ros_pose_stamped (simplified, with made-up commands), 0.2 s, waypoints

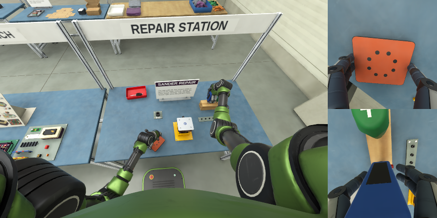R 680 -441 140, -1 1 -100, -100 -1 1, 62, tips 0 -40 146, 12 38 146, -12 38 146. L 379 44 20, 0 1 -100, 72 -70 -1, 115, tips 0 65 147, 12 -67 148, -12 -67 147. Base. Head -4 58. Camera 103 -6 944, 53 -4 -85, -7 -100 0
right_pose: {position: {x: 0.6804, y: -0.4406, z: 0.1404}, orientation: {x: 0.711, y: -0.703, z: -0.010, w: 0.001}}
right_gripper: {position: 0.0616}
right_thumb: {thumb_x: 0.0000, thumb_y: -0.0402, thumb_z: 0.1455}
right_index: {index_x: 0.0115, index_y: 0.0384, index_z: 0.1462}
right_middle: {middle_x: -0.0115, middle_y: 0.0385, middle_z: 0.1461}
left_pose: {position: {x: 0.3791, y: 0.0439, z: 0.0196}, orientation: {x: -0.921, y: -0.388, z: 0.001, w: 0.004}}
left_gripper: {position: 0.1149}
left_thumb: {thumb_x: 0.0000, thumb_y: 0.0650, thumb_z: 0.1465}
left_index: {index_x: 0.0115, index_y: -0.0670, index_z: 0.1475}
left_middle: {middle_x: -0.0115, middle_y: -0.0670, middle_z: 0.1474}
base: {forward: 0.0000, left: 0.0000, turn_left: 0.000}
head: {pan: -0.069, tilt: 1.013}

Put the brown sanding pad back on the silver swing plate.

right_pose: {position: {x: 0.6805, y: -0.4404, z: 0.1413}, orientation: {x: 0.711, y: -0.703, z: -0.010, w: 0.001}}
right_gripper: {position: 0.0619}
right_thumb: {thumb_x: 0.0000, thumb_y: -0.0401, thumb_z: 0.1456}
right_index: {index_x: 0.0115, index_y: 0.0388, index_z: 0.1462}
right_middle: {middle_x: -0.0115, middle_y: 0.0389, middle_z: 0.1461}
left_pose: {position: {x: 0.3811, y: 0.0417, z: 0.0541}, orientation: {x: -0.936, y: -0.351, z: 0.001, w: 0.005}}
left_gripper: {position: 0.1005}
left_thumb: {thumb_x: 0.0000, thumb_y: 0.0122, thumb_z: 0.1436}
left_index: {index_x: 0.0115, index_y: -0.0224, index_z: 0.1485}
left_middle: {middle_x: -0.0115, middle_y: -0.0223, middle_z: 0.1482}
head: {pan: -0.070, tilt: 1.013}
